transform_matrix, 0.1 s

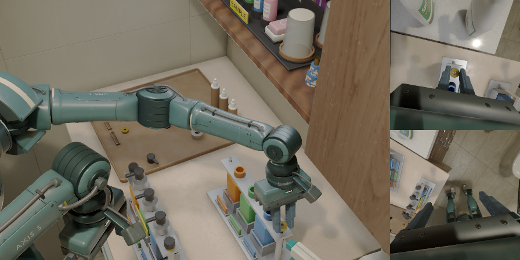R 416 -9 353, 0 0 -100, 0 -100 0, 110. L 641 322 152, 15 -14 -98, -70 -71 0, 21. Base. Camera 750 -380 1063, -30 67 -67, 92 39 -2
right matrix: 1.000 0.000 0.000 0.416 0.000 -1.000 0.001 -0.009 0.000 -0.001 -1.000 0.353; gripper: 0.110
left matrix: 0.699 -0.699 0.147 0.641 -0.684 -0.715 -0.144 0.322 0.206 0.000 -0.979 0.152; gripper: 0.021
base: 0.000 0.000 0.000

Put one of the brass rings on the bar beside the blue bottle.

left matrix: 0.700 -0.699 0.147 0.641 -0.684 -0.715 -0.144 0.322 0.206 0.000 -0.979 0.147; gripper: 0.016
